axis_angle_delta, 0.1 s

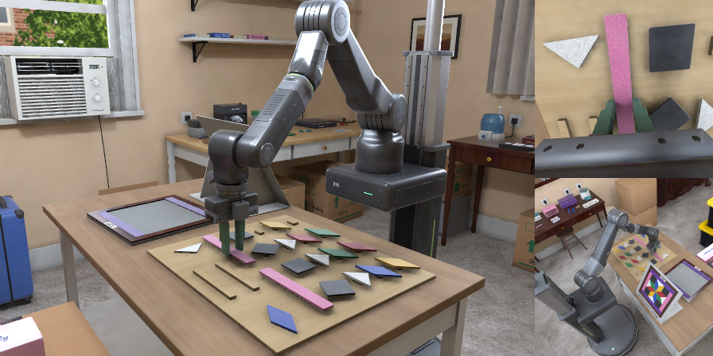R 669 96 30, -1 0 -100, -100 -1 1, 25. Base. Camera 1174 888 428, -59 -77 -25, -80 60 0

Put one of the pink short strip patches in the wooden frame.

position: 0.0 -0.6 1.2; rotation: -0.08 0.12 0.99 0.5; gripper: 1.9
base: 0.0 0.0 0.0
